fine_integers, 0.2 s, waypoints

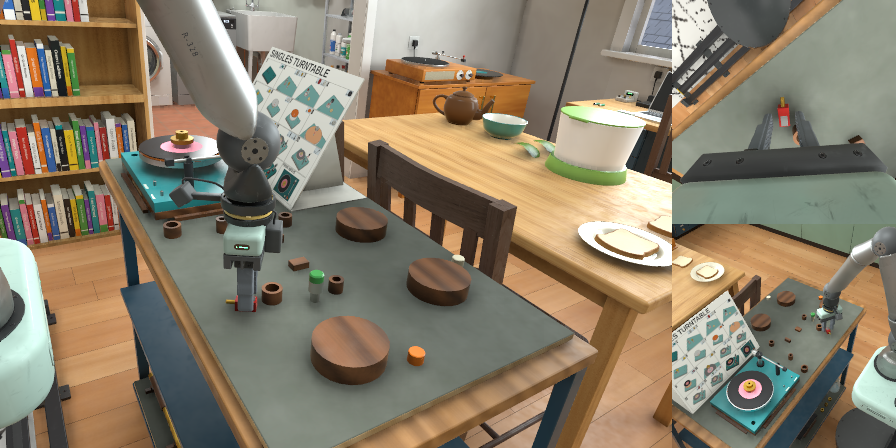R 388 -63 838, 0 0 -100, 51 86 0, 32. Base. Camera 155 -609 1249, 51 74 -44, 85 -53 8
38834,-6294,83846,-8350,-30260,69,3230,0,0,0

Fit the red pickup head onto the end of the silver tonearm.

38832,-6294,82746,-8359,-30277,63,3230,1,-6,0
